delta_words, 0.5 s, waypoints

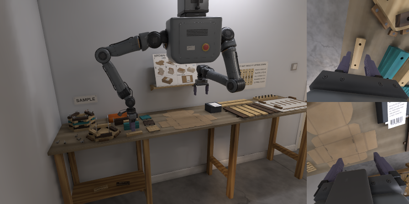R 395 390 1561, 0 100 0, 99 0 15, 94. L -181 564 1273, 0 100 0, -34 0 94, 42. Base. Camera 620, -1 28 96, 100 5 0

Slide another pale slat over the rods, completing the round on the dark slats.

R right 0 L down 38 away 1 cw 1 B500500500
